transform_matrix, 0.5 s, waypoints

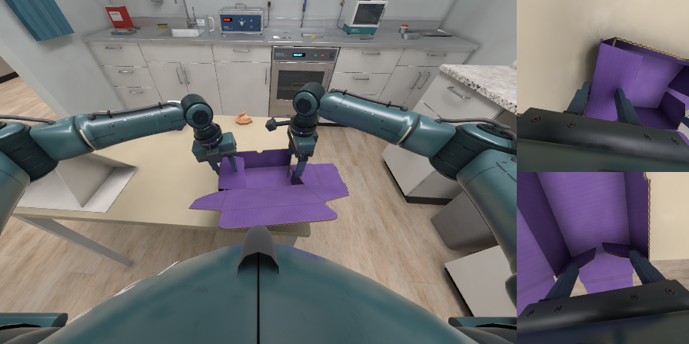R 506 -117 892, 2 0 -100, 99 11 2, 88. L 481 101 882, 4 -19 -98, 11 -98 19, 43. Base. Head 0 49. Camera 107 0 1293, 66 0 -75, 0 -100 0
right matrix: -0.108 0.994 0.016 0.506 0.994 0.108 0.005 -0.117 0.003 0.016 -1.000 0.892; gripper: 0.088
left matrix: 0.993 0.110 0.042 0.481 0.115 -0.976 -0.187 0.101 0.020 0.190 -0.981 0.882; gripper: 0.043
base: 0.000 0.000 0.000
head: 0.000 0.848

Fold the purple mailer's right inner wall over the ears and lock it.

right matrix: -0.109 0.994 0.009 0.503 0.994 0.109 0.004 -0.117 0.003 0.009 -1.000 0.878
left matrix: 0.994 0.104 0.032 0.481 0.108 -0.977 -0.186 0.101 0.012 0.189 -0.982 0.879; gripper: 0.034
head: 0.002 0.848
